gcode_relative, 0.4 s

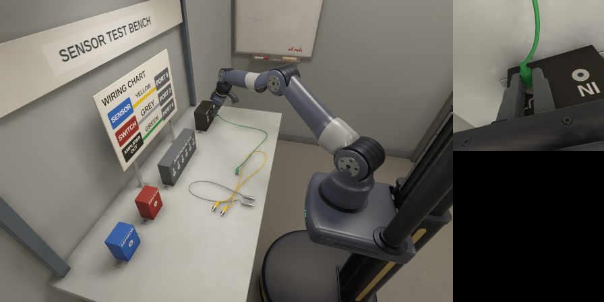R 670 -385 938, 32 0 -95, 0 100 0, 13. Base. Camera 295 638 1583, 23 -73 -64, -96 -28 -2

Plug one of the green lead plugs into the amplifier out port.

G91 G1 X0.0 Y0.0 Z0.0 A0.0 B0.0 C0.0 S0.0
